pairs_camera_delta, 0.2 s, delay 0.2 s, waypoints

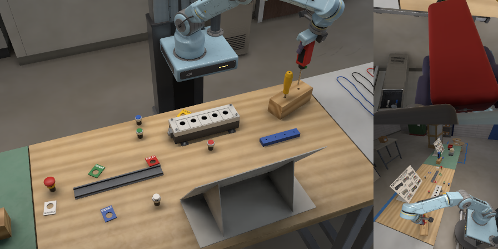R 468 -304 1575, -15 55 82, -78 44 -44, 41. Base. Camera 1170, -2 -71 -70

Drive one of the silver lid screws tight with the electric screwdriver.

position x=-81 y=+0 z=-38 rotation rx=-0.2 ry=-0.1 rz=-0.2 grip=-10 | base forward=+0 left=+0 turn_left=+0.0
